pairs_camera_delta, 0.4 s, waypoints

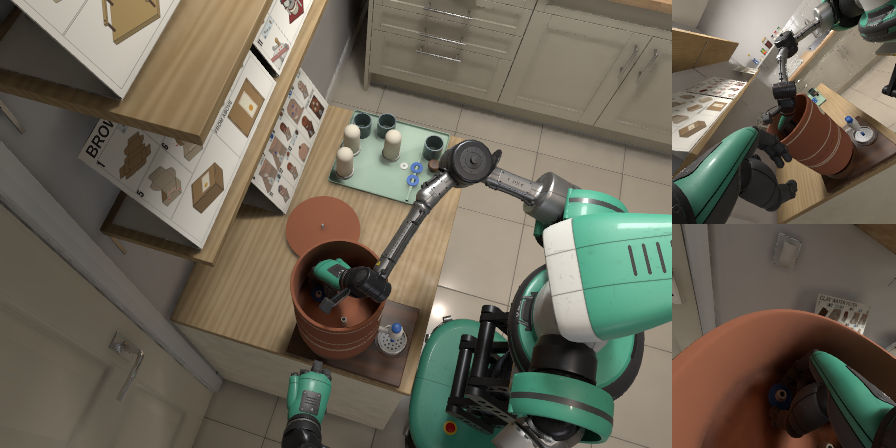R -39 165 1395, -21 56 80, -59 -73 35, 19, tips 15 23 124, 15 70 125, 6 45 63, -10 42 56, -22 42 51. L -41 320 1142, -11 15 98, -24 95 -17, 24, tips 15 -27 124, 23 -67 125, 6 -66 125, -10 -40 66, -22 -40 59. Base. Camera 1556, 0 -43 -90

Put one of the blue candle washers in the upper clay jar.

R: position x=+0 y=-5 z=-11 rotation rx=+0.0 ry=+0.2 rz=+0.4 grip=+5 thumb thumb_x=+0 thumb_y=-3 thumb_z=+0 index index_x=+0 index_y=+4 index_z=+0 middle middle_x=+0 middle_y=+0 middle_z=+0 ring ring_x=-1 ring_y=+0 ring_z=+1 little little_x=+0 little_y=+0 little_z=+0 | L: position x=+0 y=+0 z=+0 grip=-1 thumb thumb_x=+0 thumb_y=-1 thumb_z=+0 index index_x=+0 index_y=+0 index_z=+0 middle middle_x=+0 middle_y=+0 middle_z=+0 ring ring_x=+0 ring_y=+0 ring_z=+0 little little_x=+1 little_y=+0 little_z=-1 | base forward=+0 left=+0 turn_left=+0.0
